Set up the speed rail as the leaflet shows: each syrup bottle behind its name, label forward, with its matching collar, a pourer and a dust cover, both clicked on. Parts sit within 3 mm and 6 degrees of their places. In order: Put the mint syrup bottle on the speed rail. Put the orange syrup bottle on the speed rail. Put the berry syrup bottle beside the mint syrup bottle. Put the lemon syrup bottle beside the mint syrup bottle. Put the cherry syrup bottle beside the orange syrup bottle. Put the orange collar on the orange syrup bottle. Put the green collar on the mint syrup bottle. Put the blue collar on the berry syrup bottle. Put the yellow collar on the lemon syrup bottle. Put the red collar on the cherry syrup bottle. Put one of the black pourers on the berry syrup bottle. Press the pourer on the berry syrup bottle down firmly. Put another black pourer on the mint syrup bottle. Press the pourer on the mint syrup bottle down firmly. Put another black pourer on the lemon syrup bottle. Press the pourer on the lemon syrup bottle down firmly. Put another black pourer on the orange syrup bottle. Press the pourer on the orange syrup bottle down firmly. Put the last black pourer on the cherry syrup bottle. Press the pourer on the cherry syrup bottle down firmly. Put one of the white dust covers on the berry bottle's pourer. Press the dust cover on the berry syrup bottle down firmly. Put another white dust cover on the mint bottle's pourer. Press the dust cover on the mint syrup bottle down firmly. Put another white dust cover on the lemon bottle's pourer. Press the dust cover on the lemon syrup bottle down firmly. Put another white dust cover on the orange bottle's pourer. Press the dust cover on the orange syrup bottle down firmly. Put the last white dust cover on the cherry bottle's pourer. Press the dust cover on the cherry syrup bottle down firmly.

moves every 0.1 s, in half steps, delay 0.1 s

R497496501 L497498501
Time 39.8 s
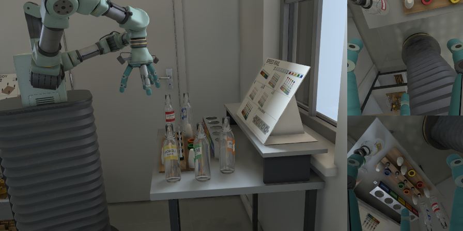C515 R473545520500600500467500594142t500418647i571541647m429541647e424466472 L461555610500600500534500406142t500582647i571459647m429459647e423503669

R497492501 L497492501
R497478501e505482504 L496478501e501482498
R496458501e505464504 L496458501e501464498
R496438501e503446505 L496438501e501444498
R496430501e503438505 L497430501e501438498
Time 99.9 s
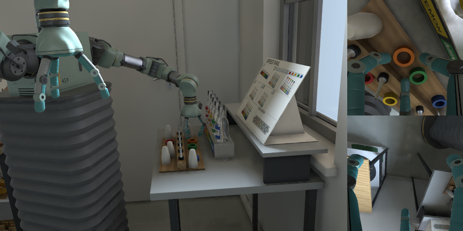C515 R442528411500600500535500594142t500418647i571541647m429541647e374449405 L519614578500600500599500489055t500536647i531482647m469482647e478539633

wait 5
L499496502
hold
hold
L497498501
hold
hold
L497514503
L496530507
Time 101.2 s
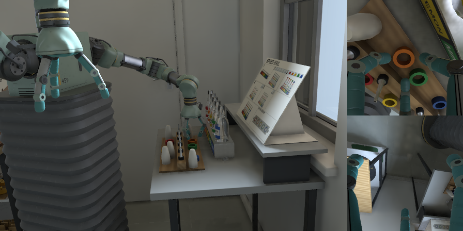C515 R442528411500600500535500594142t500418647i571541647m429541647e374449405 L520614578500600500599500489055t500536647i531482647m469482647e478539633

L494542506
L494544504t500496500i496502500m504502500
L497530501t500495500i496503500
Lt500495500i496503500m504502500
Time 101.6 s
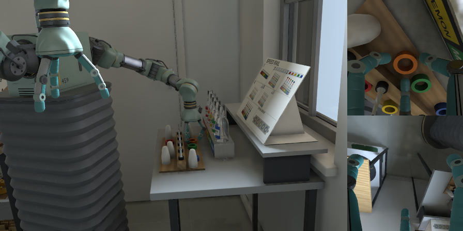C515 R442528411500600500535500594142t500418647i571541647m429541647e374449405 L519620579500600500599500489051t500534647i529483647m471483647e477542632

Lt500495500i496503500m504502500
Lt500495500i495502500m504502500
L497498501t500495500i495502500m504502500
Lt500499500i499500500m504502500
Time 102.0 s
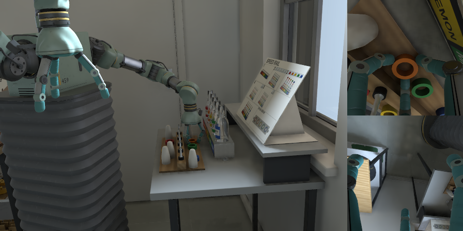C515 R442528411500600500535500594142t500418647i571541647m429541647e374449405 L519622579500600500599500489040t500527647i525486647m475485647e477543632

Lt500497498i496503498m504502498
Lt500494497i491505496m508505496
Lt500492497i489506496m509505496
L498494499t500493498i491505497m507505497
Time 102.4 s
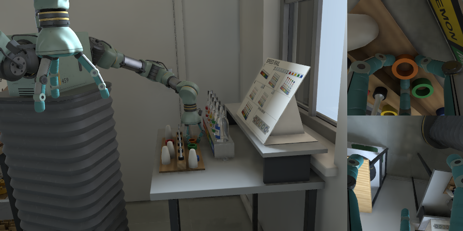C515 R442528411500600500535500594142t500418647i571541647m429541647e374449405 L519622579500600500599500489038t500527646i524487646m476486646e477543632

L498480499t500493498i490505497m508505497
L498458499t500492498i489506496m510506497
L499424502t500491497m510506496
L499394502
